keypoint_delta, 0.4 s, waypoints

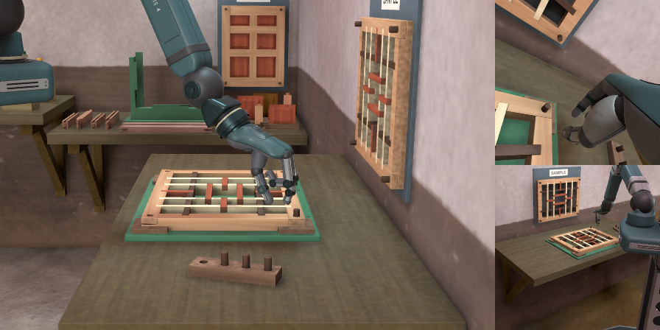R 56 333 1196, 15 99 -4, 87 -15 -48, 10, tips 15 29 124, 15 64 125, 6 43 74. Base. Camera 413, 0 22 97, 100 -1 0

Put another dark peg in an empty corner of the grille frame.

R440504345473498508460506504t501499500i500500500m500500499 B500500500
